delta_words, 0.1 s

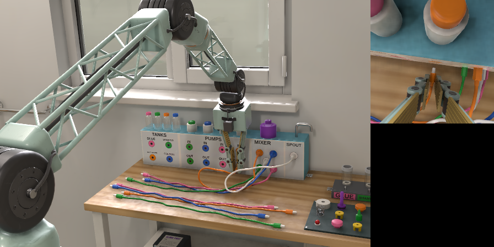R 149 705 1733, 5 99 13, 92 0 -38, 13. Camera 761, -2 29 96, 100 6 0

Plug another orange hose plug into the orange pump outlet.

R left 1 down 1 away 2 tipaway 1 tipright 1 close 13
